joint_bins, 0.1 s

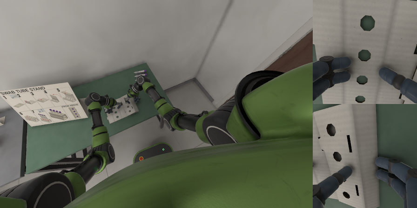R joints -12 19 72 54 -85 96, 561 8 22, -2 25 -97, 8 -97 -25, 37, tips 0 -29 145, 12 26 146, -12 25 146. L joints 1 13 83 39 -92 96, 549 162 4, 1 1 -100, 8 -100 -1, 40, tips 0 29 129, 12 -28 131, -12 -28 131. Torso joints 647. Base. Camera 86 -23 832, 42 -16 -89, -36 -93 0

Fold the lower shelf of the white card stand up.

128 128 128 128 128 128 45 128 127 128 128 128 128 128 128 128 128 128 128 128 128 128 100 128 128 128 128 128 128 128 128 128 128 128 128 128
